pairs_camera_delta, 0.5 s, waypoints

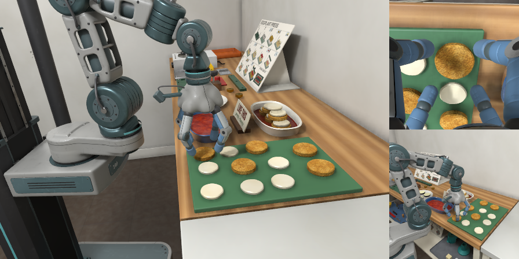R 22 32 731, 8 91 41, 62 -37 69, 72, tips 0 -46 157, 45 0 158, 0 45 157, -46 0 157. Base. Camera 390, -8 -91 -42

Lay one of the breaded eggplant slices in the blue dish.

position x=+2 y=+21 z=+10 grip=-6 thumb thumb_x=+0 thumb_y=+3 thumb_z=-1 index index_x=-4 index_y=+0 index_z=-1 middle middle_x=+0 middle_y=-3 middle_z=-1 ring ring_x=+3 ring_y=+0 ring_z=-1 | base forward=+0 left=+0 turn_left=+0.0
